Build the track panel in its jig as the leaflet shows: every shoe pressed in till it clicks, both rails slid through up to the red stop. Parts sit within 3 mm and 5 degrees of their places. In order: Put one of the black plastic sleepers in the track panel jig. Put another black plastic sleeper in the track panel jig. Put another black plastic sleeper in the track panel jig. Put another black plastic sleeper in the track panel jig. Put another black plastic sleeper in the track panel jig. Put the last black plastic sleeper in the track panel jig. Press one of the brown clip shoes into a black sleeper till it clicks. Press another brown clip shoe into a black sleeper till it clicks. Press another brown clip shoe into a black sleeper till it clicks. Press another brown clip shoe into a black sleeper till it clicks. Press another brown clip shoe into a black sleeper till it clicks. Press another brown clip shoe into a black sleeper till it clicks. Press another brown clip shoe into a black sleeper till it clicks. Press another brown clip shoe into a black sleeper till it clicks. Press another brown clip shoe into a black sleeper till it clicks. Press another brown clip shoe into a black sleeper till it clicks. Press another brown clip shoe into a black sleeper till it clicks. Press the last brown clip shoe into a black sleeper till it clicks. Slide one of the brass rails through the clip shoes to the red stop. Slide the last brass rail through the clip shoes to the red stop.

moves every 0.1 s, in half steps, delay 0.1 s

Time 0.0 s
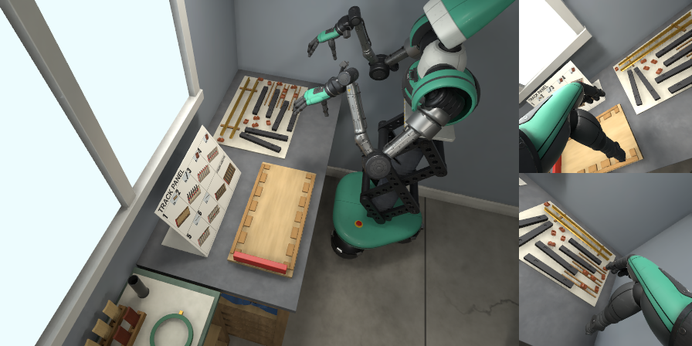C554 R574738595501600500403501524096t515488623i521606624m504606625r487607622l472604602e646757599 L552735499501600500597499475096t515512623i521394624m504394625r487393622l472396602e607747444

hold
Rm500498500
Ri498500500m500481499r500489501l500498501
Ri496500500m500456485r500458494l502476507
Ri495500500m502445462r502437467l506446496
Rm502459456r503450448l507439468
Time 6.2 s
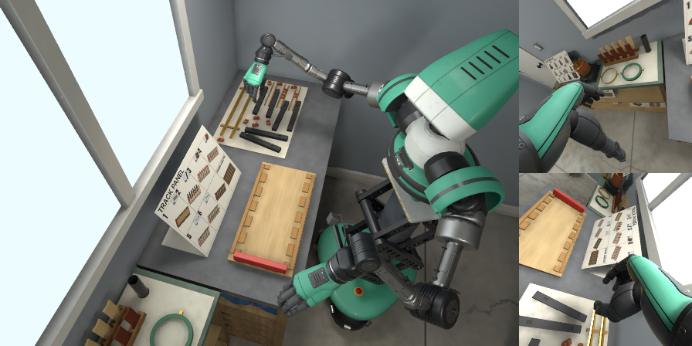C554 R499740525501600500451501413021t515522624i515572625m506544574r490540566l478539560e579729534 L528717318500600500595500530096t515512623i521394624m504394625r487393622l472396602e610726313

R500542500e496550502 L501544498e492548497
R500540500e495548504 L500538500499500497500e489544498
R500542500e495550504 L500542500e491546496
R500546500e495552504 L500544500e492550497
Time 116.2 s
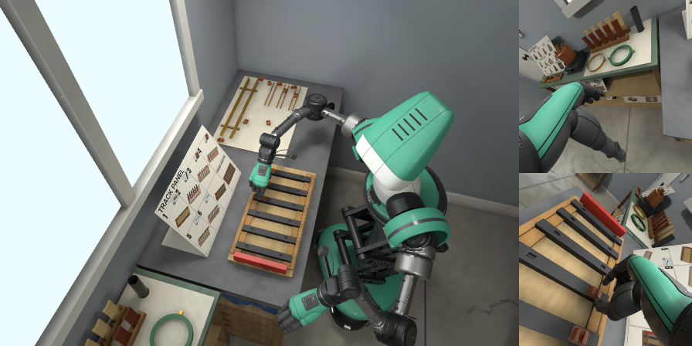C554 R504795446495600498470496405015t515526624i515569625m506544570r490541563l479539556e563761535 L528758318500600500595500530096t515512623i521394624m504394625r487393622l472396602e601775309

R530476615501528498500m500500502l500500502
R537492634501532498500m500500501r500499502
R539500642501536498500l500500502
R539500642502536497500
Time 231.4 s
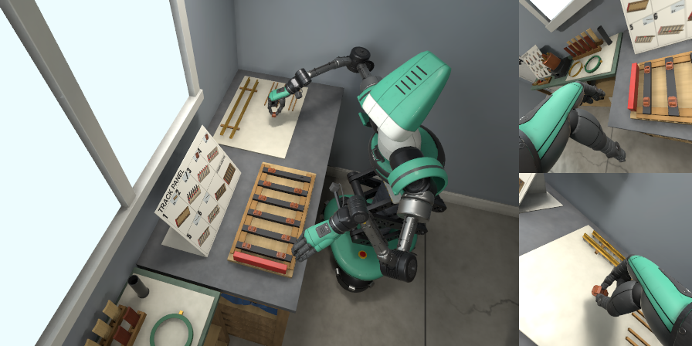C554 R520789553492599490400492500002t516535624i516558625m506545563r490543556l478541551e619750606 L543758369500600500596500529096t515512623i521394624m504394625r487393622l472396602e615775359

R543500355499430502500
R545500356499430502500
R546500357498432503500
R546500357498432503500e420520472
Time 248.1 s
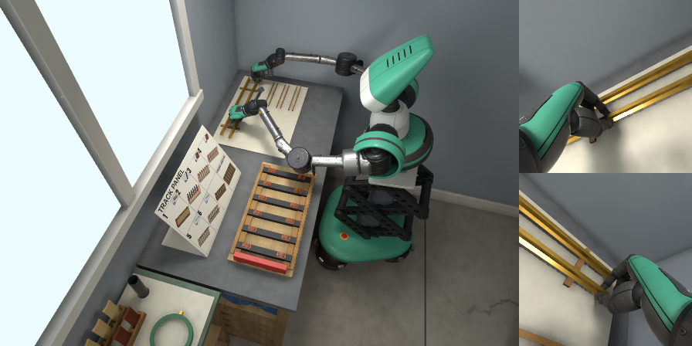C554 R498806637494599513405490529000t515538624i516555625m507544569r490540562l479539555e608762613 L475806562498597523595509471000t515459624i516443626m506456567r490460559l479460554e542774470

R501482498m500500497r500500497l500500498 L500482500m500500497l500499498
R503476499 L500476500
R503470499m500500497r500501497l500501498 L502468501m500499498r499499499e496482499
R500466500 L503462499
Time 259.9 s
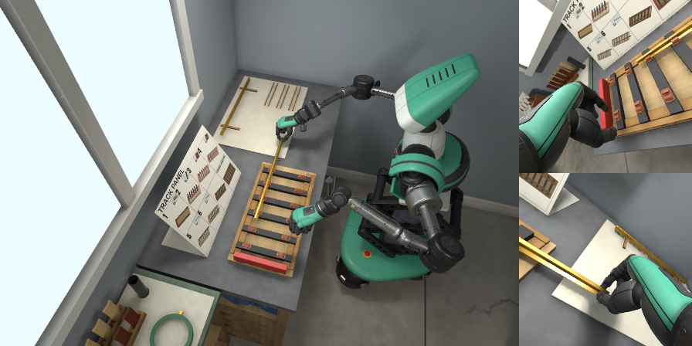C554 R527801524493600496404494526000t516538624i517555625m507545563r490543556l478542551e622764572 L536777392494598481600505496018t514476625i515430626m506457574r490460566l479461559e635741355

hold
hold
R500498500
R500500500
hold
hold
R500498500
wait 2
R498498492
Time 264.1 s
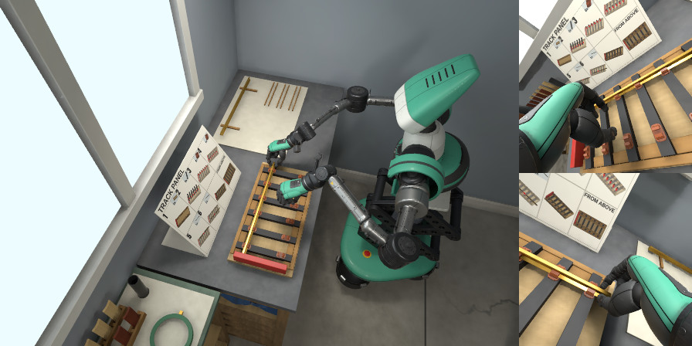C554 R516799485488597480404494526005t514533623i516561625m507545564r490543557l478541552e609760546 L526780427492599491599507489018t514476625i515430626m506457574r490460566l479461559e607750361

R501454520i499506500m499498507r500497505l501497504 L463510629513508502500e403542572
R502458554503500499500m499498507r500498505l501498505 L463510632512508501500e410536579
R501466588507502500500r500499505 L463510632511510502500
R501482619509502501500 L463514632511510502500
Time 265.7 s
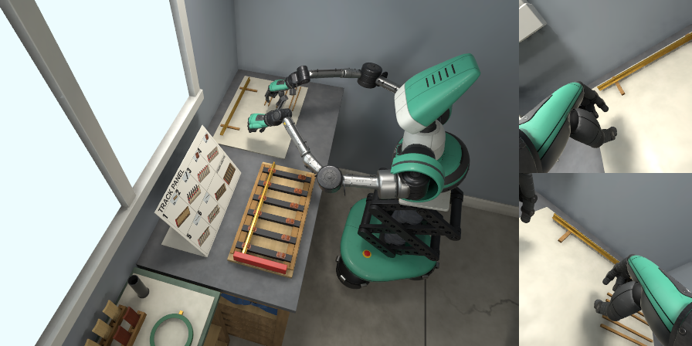C554 R518788577487599505406486530018t515524624i515571625m506544574r490540566l479539560e630755582 L497792532493597523594514469018t514476625i515430626m506457574r490460566l479461559e567766440

R501494636513504502500e507492507 L489532524
R503498623512504501500e502496501 L493518507
R502496603509502501500
R503498574507502500500
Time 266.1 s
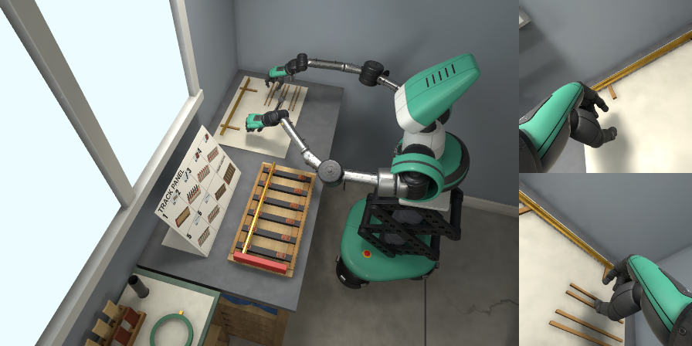C554 R518788603488598513406484531018t515524624i515571625m506544574r490540566l479539560e632754584 L495797538492597524594515469018t514476625i515430626m506457574r490460566l479461559e569767447

R500498546
R498498521
R500498507502500501500
hold
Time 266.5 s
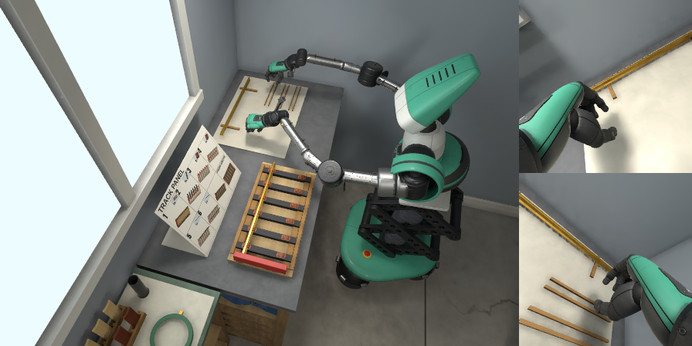C554 R519788612488598515406484531018t515524624i515571625m506544574r490540566l479539560e630753582 L495797537492597525594516469018t514476625i515430626m506457574r490460566l479461559e569767447

hold
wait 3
L499500497
hold
hold
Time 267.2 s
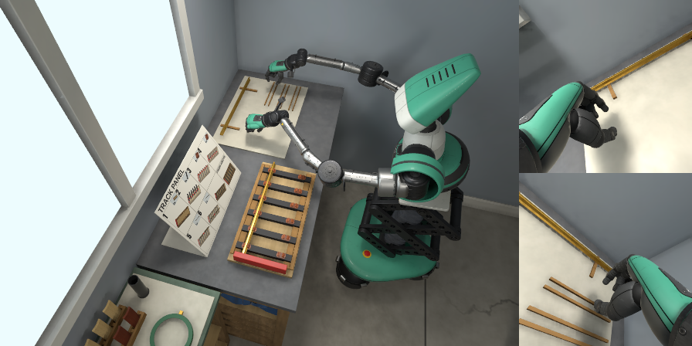C554 R519788612488598516406483531018t515524624i515571625m506544574r490540566l479539560e630753583 L495797537492597524594516469018t514476625i515430626m506457574r490460566l479461559e569767447

hold
B501499500
B505497501
B510493502
B516488503
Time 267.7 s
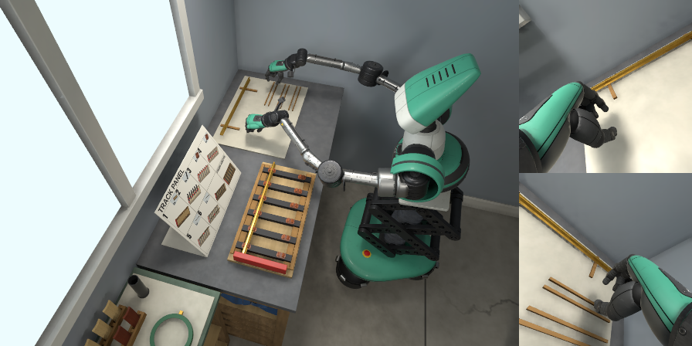C554 R518787613487598516406483531018t515524624i515571625m506544574r490540566l479539560e630753583 L495797537492597525594516469018t514476625i515430626m506457574r490460566l479461559e569767448

B522484504
B526482505
R499502502 B529480506
B531478506
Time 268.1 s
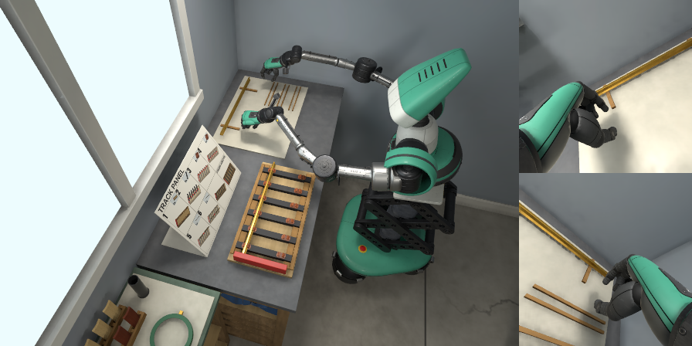C554 R511787620487598515406483530018t515524624i515571625m506544574r490540566l479539560e623753591 L489797544492597524594516470018t514476625i515430626m506457574r490460566l479461559e564767455

B534477506
B534477506
B533477506
B531478506
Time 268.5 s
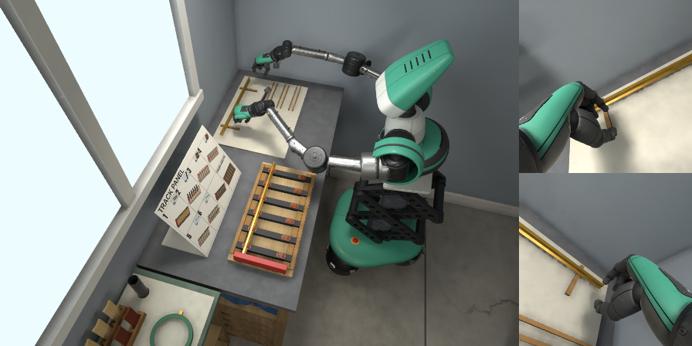C554 R500788630487598515406483528018t515524624i515571625m506544574r490540566l479539560e612753603 L479797554491597524595516471018t514476625i515430626m506457574r490460566l479461559e555767466

B528480506
B524483505
B519486504
B514490502
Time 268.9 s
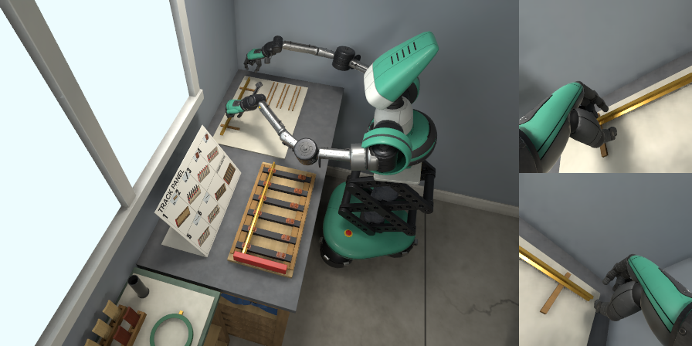C554 R490788639487598515405483527018t515524624i515571625m506544574r490540566l479539560e603753614 L470798563491597524595515473018t514476625i515430626m506457574r490460566l479461559e548767476

B508494501
hold
hold
hold
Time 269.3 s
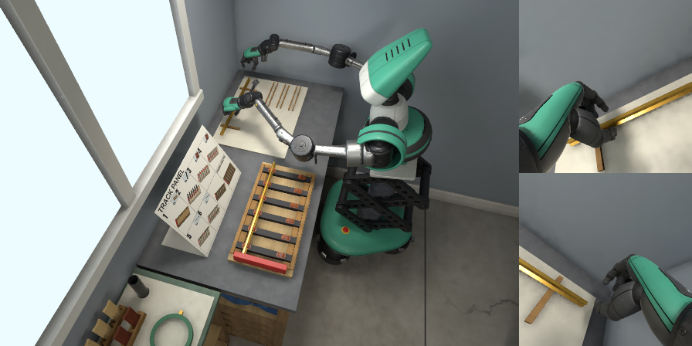C554 R487788642487598515405483526018t515524624i515571625m506544574r490540566l479539560e600753618 L467798566491597524595515473018t514476625i515430626m506457574r490460566l479461559e545767480

hold
hold
hold
hold
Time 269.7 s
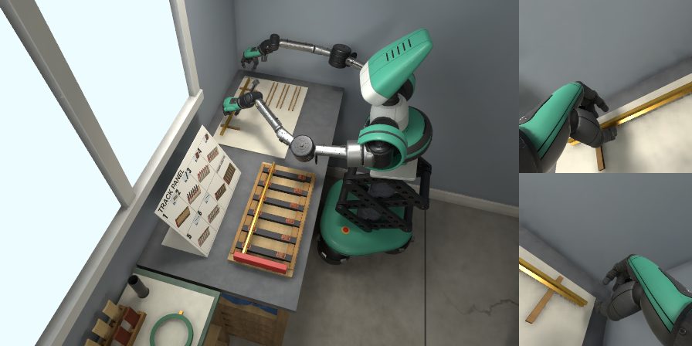C554 R487788642487598515405483526018t515524624i515571625m506544574r490540566l479539560e600753618 L467798566491597524595516473018t514476625i515430626m506457574r490460566l479461559e545767480

R502512497
R501528496
R499538497
R498532499
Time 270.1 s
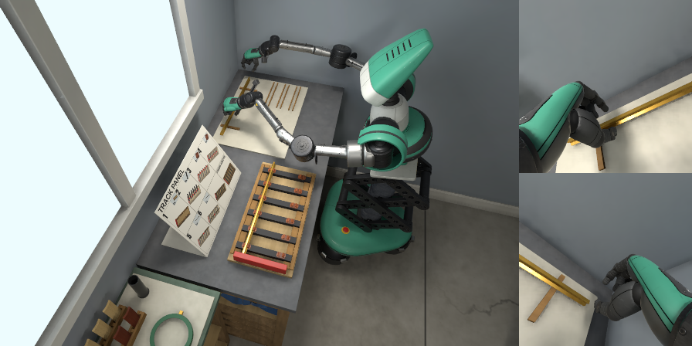C554 R487790642487598515405483526018t515524624i515571625m506544574r490540566l479539560e600755618 L467797566491597524595516473018t514476625i515430626m506457574r490460566l479461559e545767479

R499520497
R501506498
hold
hold
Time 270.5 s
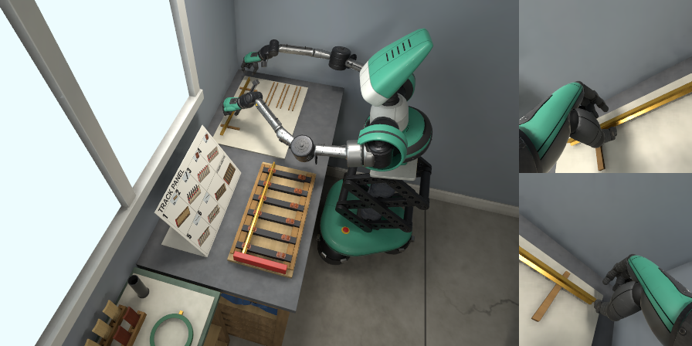C554 R487795641487598515405483526018t515524624i515571625m506544574r490540566l479539560e600757618 L467797566491597524595516473018t514476625i515430626m506457574r490460566l479461559e545767479

hold
R500514500 L496510502500502500500
R501528503501502498500 L491520503
R499540504501504498500 L488528504500504500500
R499538504 L488526504
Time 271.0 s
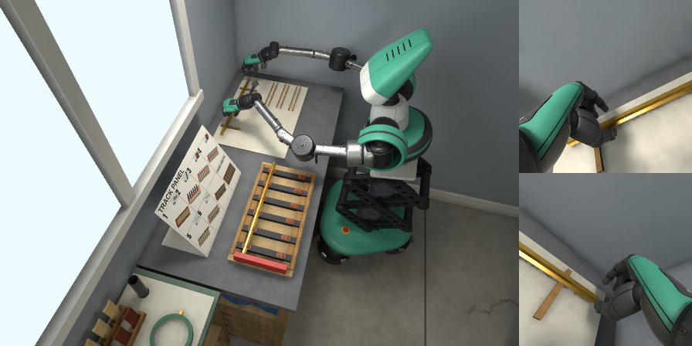C554 R487799642488598515405484527018t515524624i515571625m506544574r490540566l479539560e600758618 L466800566491597524595516472018t514476625i515430626m506457574r490460566l479461559e546767481

R499534504502504501500 L491526503
R499526504 L495522507502502501500
R501520503 L498518506
R501512503 L499512502500500500500
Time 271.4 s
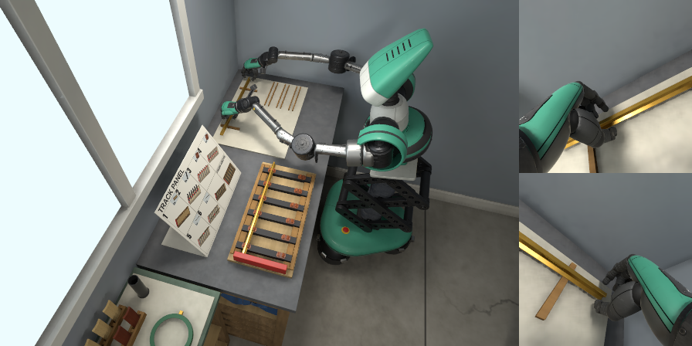C554 R487805643488598516406483529018t515524624i515571625m506544574r490540566l479539560e600761617 L464805567492597525594516470018t514476625i515430626m506457574r490460566l479461559e547769483

hold
R500500500 L502500501
hold
hold
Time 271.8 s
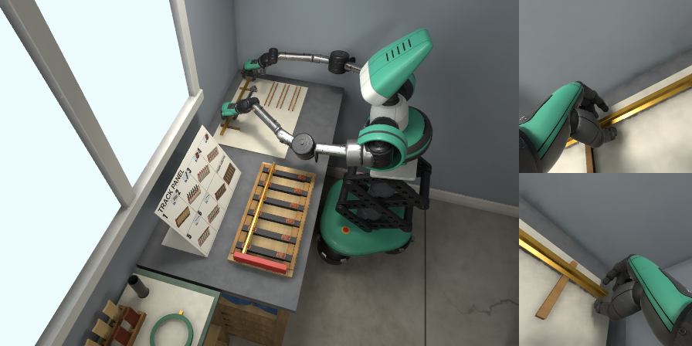C554 R486806643487598516406483529018t515524624i515571625m506544574r490540566l479539560e599762617 L464806568492597525594516471018t514476625i515430626m506457574r490460566l479461559e547769484

hold
Rt500505500i500496500 Lt501494500i500506500
hold
Rt500505500 Lt500494500i500506500
Rt500504500i500496500 Lt500495500i500506500
Rt500504500i500496500 Lt500495500i501506500
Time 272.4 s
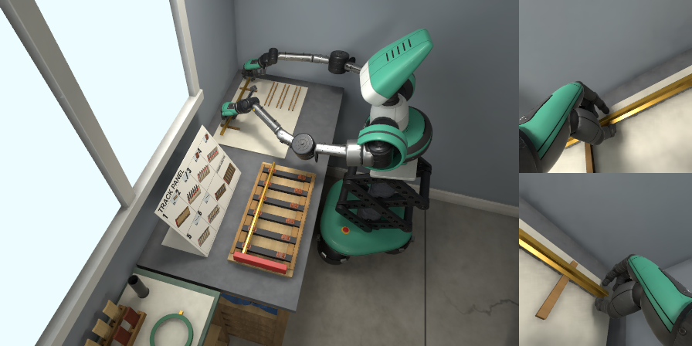C554 R486806643487598516406483529012t515529624i515567625m506544574r490540566l479539560e599762617 L464806568492597525594516471009t515471625i515435626m507457574r490460566l479461559e547769484

Rt500504500i500496500 Lt500495500i501506500
Rt500504500i500496500 Lt500495500i501506500
Rt500504500i500496500 Lt500499500i501506500
Rt500504500i500496500 Li501506500
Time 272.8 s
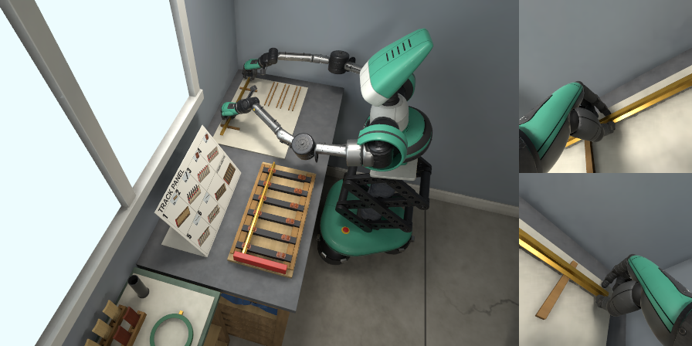C554 R486806643487598516406483529005t515533624i515563625m506544574r490540566l479539560e599762617 L464806568492597525594516471001t515466625i516442626m506457574r490460566l479461559e547769484

Rt500505500i500496500 Lt500495498i500505498
Rt500505500i500496500 Lt500489497i501510496m500500497r500499498l500500498
Rt500505500i500495500 Lt500488496i501510495r500500497
Rt500502499i500499499 Lt501488496i502512495m500500497l501500497
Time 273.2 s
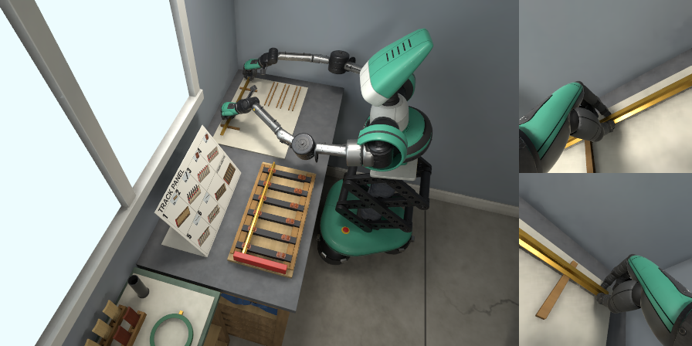C554 R487806643487598516406483529000t515537625i516558626m506544574r490540566l479539560e599762617 L464806568492597525594516471000t515464624i516445626m506457574r490460566l479461559e547769484

Rt501507498i501494498m500500499r500500499l500500499 Lt501488496i502513495m500500497r500500497
Rt502512495i502489496m500500497r500500497l501500497 Lt501487496m500500497r500500497l501499498
Rt502515494i503486495 Li503514495m500500497l500500498
Ri502487495m500500497r500500497l501501497 Lt501486496m500500497r500500497l500500498
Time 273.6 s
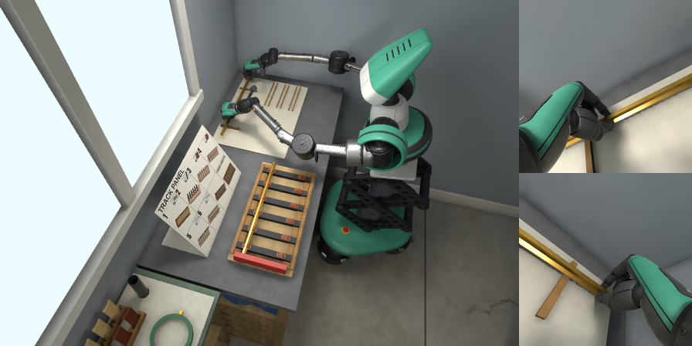C554 R487806643488598516406483529000t515539624i516557625m506544573r490540565l479539558e599762617 L464806568492597525594516471000t515463624i516446625m507457570r490460562l479460556e547769484

R498496499i502486495m500500497r500500497l501500497 L500498500
R498494499m500500497l500500498 L500494500i501514494m500500497r500499497l500499498
R501490498i502487495m500500497r500500497l500500498 L500492500
R501484498 L502486501t500489496i500512495m500500497r500499498l500499498
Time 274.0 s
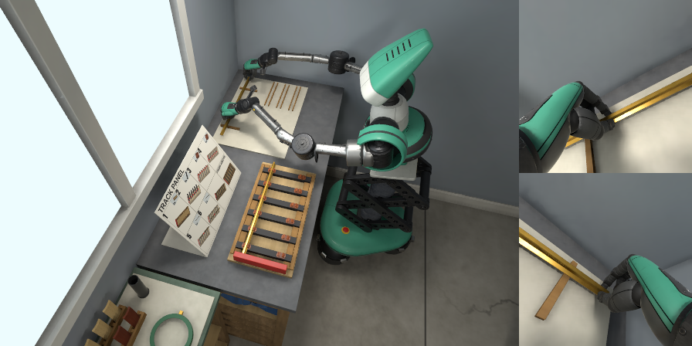C554 R486806643488598516406483529000t515540624i516556625m506544569r490540561l479539555e599762617 L464806567492597524594515471000t516462624i518446626m507457566r490460559l479460553e547769484

R503478499m500500497r500501497l500501498 L503478499t501487495i502513495m500499498r500499498
R503472499 L503468499l500499499
R501466498 L501462498m500499499r500499499
R500466500m500500497r499501498l500501499 L501464498r500498499
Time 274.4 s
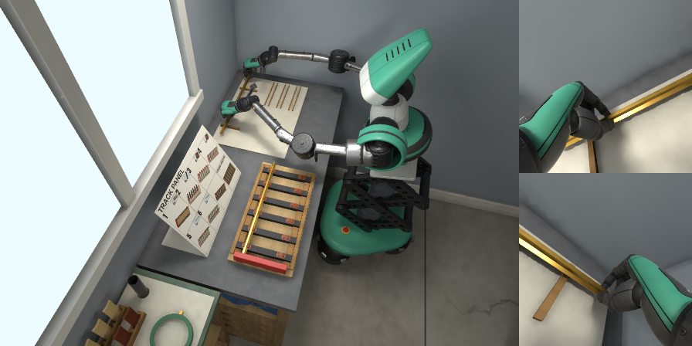C554 R486803643487598516406483529000t515540624i516556625m506544566r490541558l479540553e600760617 L464803568492597524594516471000t515462624i516446625m507456563r490459556l478459551e547768484

R501470498 L503470499
R503480499 L501480498
Rm500501499r500502499l500501499
hold
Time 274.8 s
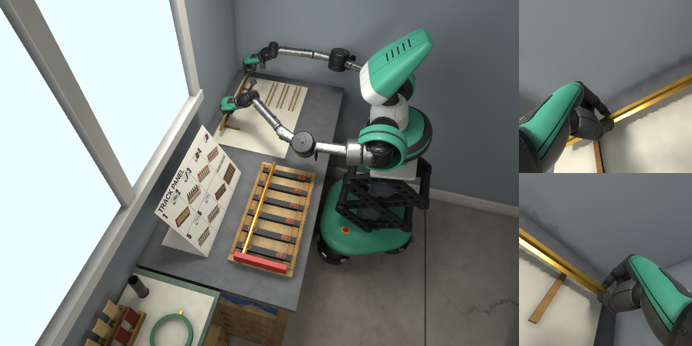C554 R486797643487598516406483529000t515540624i516556625m506544563r490542556l478541552e599758617 L464798568492597525594516471000t515462624i516446625m507455563r490457556l478458551e546766484

hold
B498501500
B490504500
B478508500
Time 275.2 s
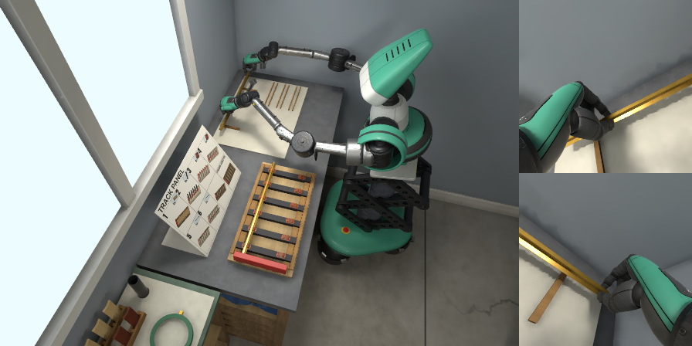C554 R486798643488598516406483529000t515540624i516556625m506545563r490543556l478542551e600758617 L464798567492597524594515471000t515462624i516446625m507455563r490457556l478458551e546765484

R506490495500500500500 B466513500
L509486494 B456517500
B447520500
B440522501
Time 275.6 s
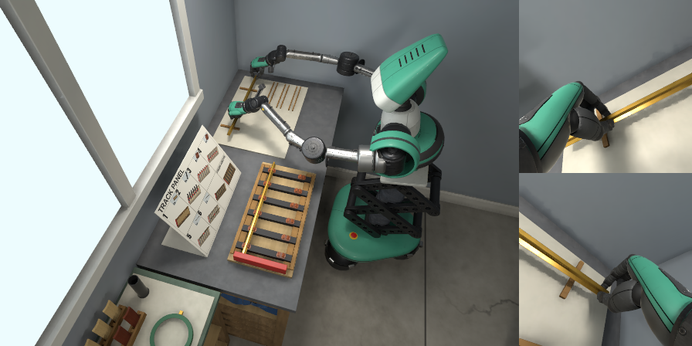C554 R498797633488598516406484529000t515540624i516556625m506545563r490543556l478542551e609758608 L476797557492597524594515471000t515462624i516446625m507455563r490457556l478458551e556765475

B436524501
B435524500
B436524500
B439523500
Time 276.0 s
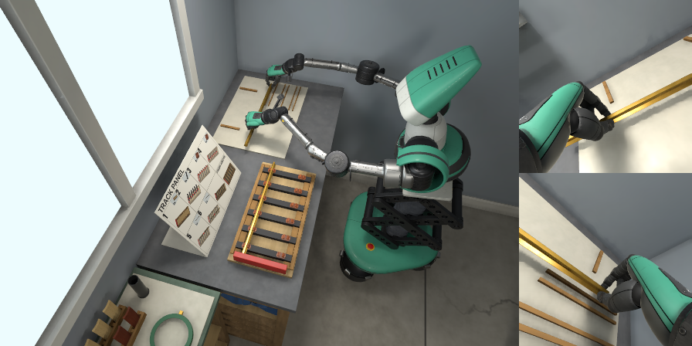C554 R519797615488598516406484529000t515540624i516556625m506545563r490543556l478542551e629758591 L497797539492597525594516471000t515462624i516446625m507455563r490457556l478458551e577765458

B444521500
B452518500
B462514500
B474510500
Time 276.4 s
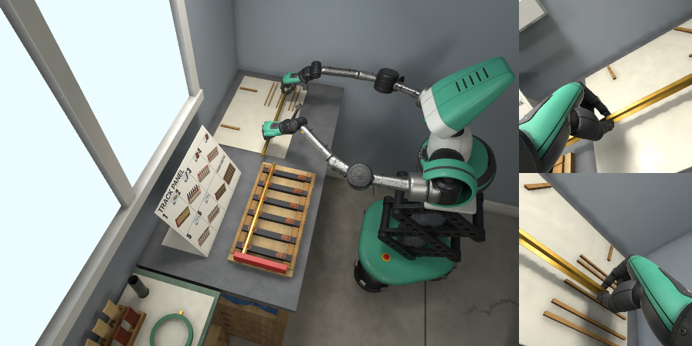C554 R537797600488598516406483529000t515540624i516556625m506545563r490543556l478542551e648758576 L515797524491597525594516471000t515462624i516446625m507455563r490457556l478458551e595766442

B486506500
hold
hold
hold
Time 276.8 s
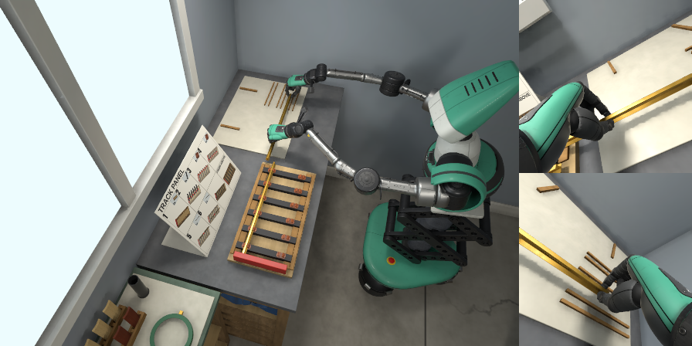C554 R541797596488598516406483529000t515540624i516556625m506545563r490543556l478542551e654758571 L518797521492597525594516471000t515462624i516446625m507455563r490457556l478458551e601766437

R503496499
hold
hold
hold
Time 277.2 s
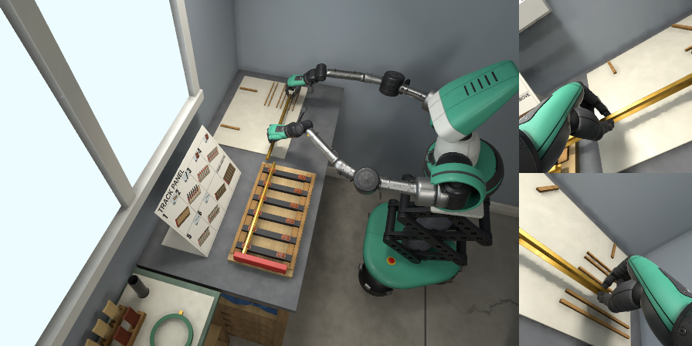C554 R541797596488598516406483529000t515540624i516556625m506545563r490543556l478542551e654758571 L519797521491597525594516471000t515462624i516446625m507455563r490457556l478458551e601765437

hold
hold
hold
R517496492 L519496494494500501500
R535496488499500497500 L537494489490498500500
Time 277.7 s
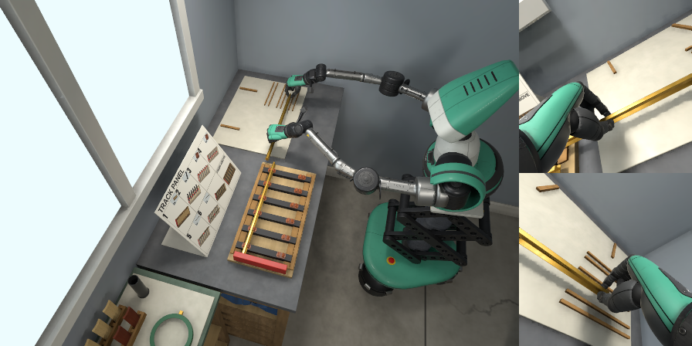C554 R541797596488598516406484529000t515540624i516556625m506545563r490543556l478542551e654758571 L518797521492597525594516471000t515462624i516446625m507455563r490457556l478458551e601765437

R560496480498500496500 L560494483483498500500
R573494475499498494500 L575490479478498500500
R582496471497498493500 L585492475476498500500
R582494469497498493500 L591496473474496499500t501494498i504521493
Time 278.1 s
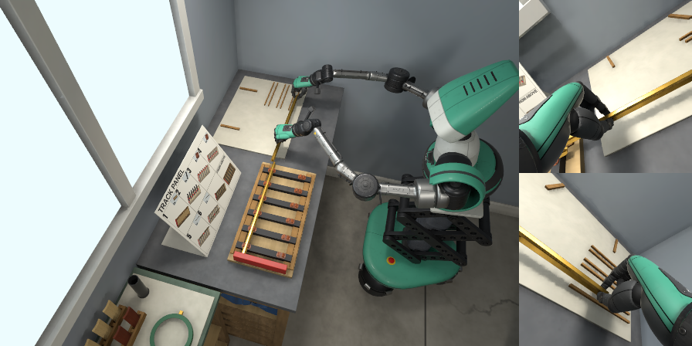C554 R551797593490598516405486529000t516538624i516555625m506545563r490543556l478542551e664759580 L528796518490598515595514471000t516457622i515439627m507455563r490457556l478458551e600768431

R583492467497500493500e565494537 L593498469472496498500i504525492e495498475
R583494467497500493500e562490533 L588496470474496499500t501493497e497492483
R582496471496498492500 L583500474472496498500t501491497e497492491
R496500502500500500500 L496500502500500500500t499503502i499500501m500501511r500503510l501503509
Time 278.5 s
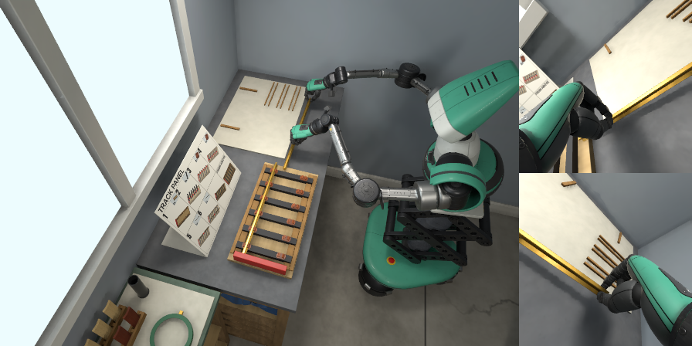C554 R567797586493599515405489528000t515539624i516556625m506545563r490543556l478542551e678759588 L545796512489599498595510471000t516457623i518448625m507455563r490457556l478458551e599768425

Lt499501502i499502500
Lt499499501
Lt500497499i500506498l500500501
R506492499 Lt501491497i502511496m500500499r500499499l500499498
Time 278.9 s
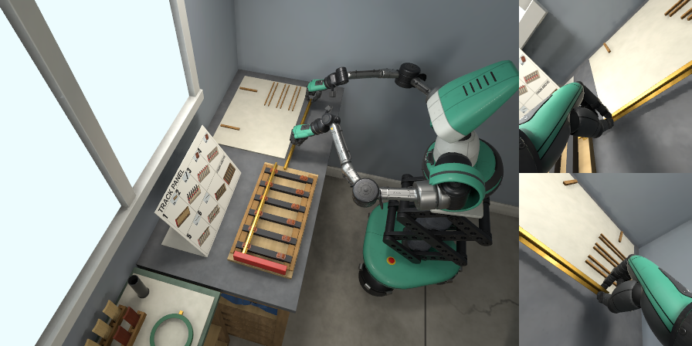C554 R566798587494599515405490528000t515539624i516556625m506545563r490543556l478542551e677759587 L544796512489599498595509471000t515459625i516447626m507456573r490460565l479461560e599768426

L504496498t502487495i503515494m500500497r500500498l501500498
L497502501502502501500t501492496i502510496
L492504504t500504499i499497499m499500500r500501500l500500501
L492502509503504502500t500515500i498484500m500500503r500500502
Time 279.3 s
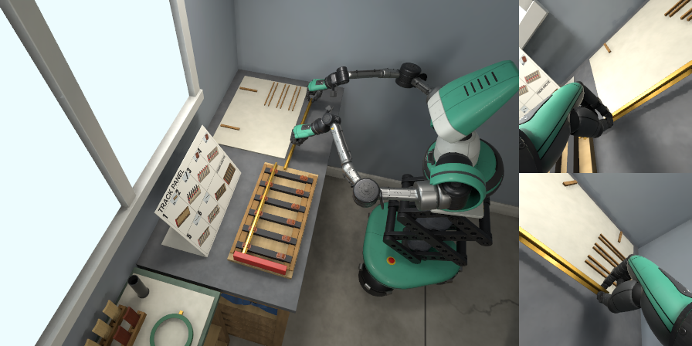C554 R567797587493599515405489528000t516539624i516556625m506545563r490543556l478542551e677759587 L545796512489599498595510470000t515458624i518449625m507456571r490460564l479461558e599768426

L490500510505506503500t500517501i498482500m500500503
L493506507505506503500l500500501
L496512502
L497516501
